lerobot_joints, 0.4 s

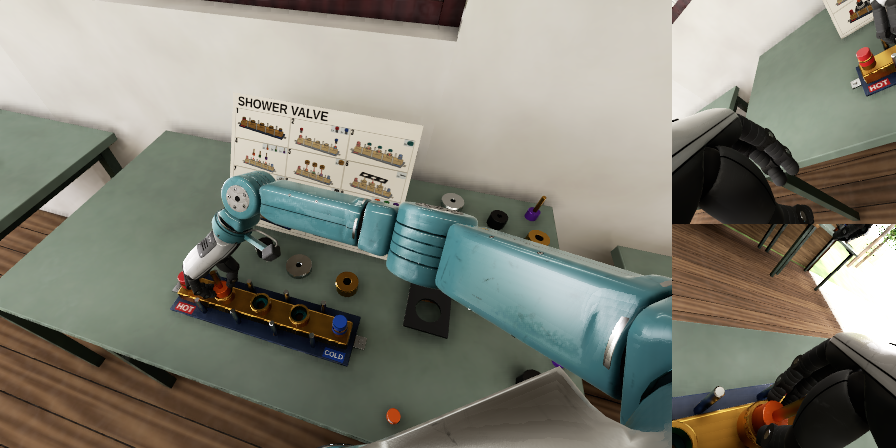R joints 59 -1 -67 53 79 -61 -55, 469 90 73, 1 0 -100, -8 100 0, 20, tips 15 28 124, 23 63 124, 7 63 125. L joints -24 52 28 132 55 -72 10, 345 393 180, 0 0 -100, -99 15 0, 29, tips 15 -25 124, 24 -69 125, 7 -69 126. Torso joints 409. Base. Head -19 50. Camera 110 -25 622, 61 -20 -77, -32 -95 0
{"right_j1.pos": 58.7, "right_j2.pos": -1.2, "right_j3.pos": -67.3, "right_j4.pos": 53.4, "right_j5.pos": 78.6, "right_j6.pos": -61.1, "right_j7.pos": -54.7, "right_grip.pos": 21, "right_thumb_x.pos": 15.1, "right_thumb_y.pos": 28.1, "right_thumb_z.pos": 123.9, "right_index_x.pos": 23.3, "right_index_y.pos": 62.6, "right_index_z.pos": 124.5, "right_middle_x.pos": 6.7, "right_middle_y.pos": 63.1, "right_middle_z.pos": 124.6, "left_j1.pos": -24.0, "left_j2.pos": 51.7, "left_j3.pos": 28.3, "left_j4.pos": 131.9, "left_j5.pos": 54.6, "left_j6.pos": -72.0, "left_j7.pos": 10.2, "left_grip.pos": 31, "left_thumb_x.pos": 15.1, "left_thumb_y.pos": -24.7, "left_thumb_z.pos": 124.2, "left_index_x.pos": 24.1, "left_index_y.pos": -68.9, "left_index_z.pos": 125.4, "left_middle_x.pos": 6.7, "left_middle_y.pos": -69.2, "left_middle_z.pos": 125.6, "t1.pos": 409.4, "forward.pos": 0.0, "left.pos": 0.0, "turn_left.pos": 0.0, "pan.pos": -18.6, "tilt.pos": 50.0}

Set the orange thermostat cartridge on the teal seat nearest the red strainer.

{"right_j1.pos": 58.3, "right_j2.pos": -2.2, "right_j3.pos": -68.1, "right_j4.pos": 50.4, "right_j5.pos": 79.4, "right_j6.pos": -59.8, "right_j7.pos": -56.8, "right_grip.pos": 5, "right_thumb_x.pos": 19.4, "right_thumb_y.pos": 63.8, "right_thumb_z.pos": 108.8, "right_index_x.pos": 20.6, "right_index_y.pos": 44.8, "right_index_z.pos": 117.6, "right_middle_x.pos": 5.2, "right_middle_y.pos": 45.1, "right_middle_z.pos": 116.5, "left_j1.pos": -23.7, "left_j2.pos": 51.9, "left_j3.pos": 28.1, "left_j4.pos": 131.5, "left_j5.pos": 54.7, "left_j6.pos": -71.9, "left_j7.pos": 10.3, "left_grip.pos": 31, "left_thumb_x.pos": 15.3, "left_thumb_y.pos": -24.6, "left_thumb_z.pos": 124.2, "left_index_x.pos": 24.0, "left_index_y.pos": -69.0, "left_index_z.pos": 125.4, "left_middle_x.pos": 6.7, "left_middle_y.pos": -69.2, "left_middle_z.pos": 125.6, "t1.pos": 408.8, "forward.pos": 0.1, "left.pos": -0.1, "turn_left.pos": 0.0, "pan.pos": -18.5, "tilt.pos": 50.0}
